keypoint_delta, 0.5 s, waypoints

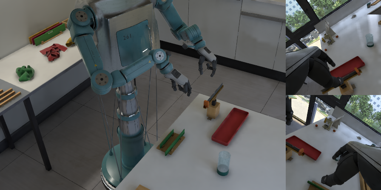R 137 965 1315, 11 98 16, 79 1 -61, 40, tips 15 9 125, 15 84 126, 6 44 74. L 280 966 1464, -7 98 -19, -86 3 51, 25, tips 15 -19 125, 15 -74 126, 6 -44 74. Base. Camera 1263, -3 60 80, 100 5 0

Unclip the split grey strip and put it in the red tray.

R631525576503498512514497513t500500500i500500500m500499500 L563522545497498485501498491t500500500i500500500m501500500 B500500500
